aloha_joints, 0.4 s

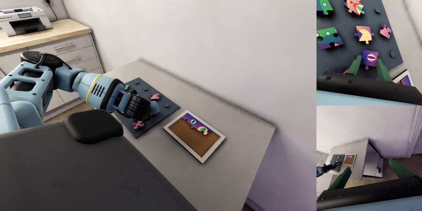R joints 42 65 43 131 106 -100 -148, 360 -377 356, 62 46 -63, 31 -89 -34, 110. L joints 104 73 -105 134 -150 82 131, 442 380 32, 52 33 -79, 78 -57 27, 44. Torso joints 413. Base. Head 44 45. Camera 169 57 502, 51 49 -71, 70 -72 0
[1.816, 1.274, -1.831, 2.333, -2.610, 1.424, 2.295, 0.40, 0.740, 1.139, 0.742, 2.281, 1.847, -1.744, -2.575, 1.00, 0.413, 0.000, 0.000, 0.000, 0.769, 0.784]

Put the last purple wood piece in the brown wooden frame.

[1.822, 1.278, -1.822, 2.340, -2.598, 1.432, 2.289, 0.32, 0.740, 1.138, 0.742, 2.281, 1.847, -1.745, -2.575, 1.00, 0.413, 0.000, 0.000, 0.000, 0.768, 0.784]
